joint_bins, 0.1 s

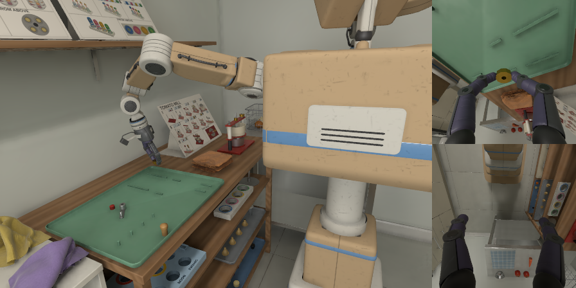R joints 141 -10 -100 90 -68 49 106, 283 15 329, 0 0 -100, 0 100 0, 126, tips 0 -74 146, 0 74 147. L joints 62 137 -103 87 -52 36 -69, -41 662 134, 24 -12 -96, 43 90 -1, 23, tips 0 20 146, 0 -20 146. Torso joints 545. Base. Camera -770 -8 518, 83 46 -33, 47 -88 -5

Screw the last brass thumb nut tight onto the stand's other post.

129 128 128 128 128 129 128 255 128 128 128 128 128 128 128 124 143 131 119 125 140 16 128 128 128 128 128 128 127 128 128 128
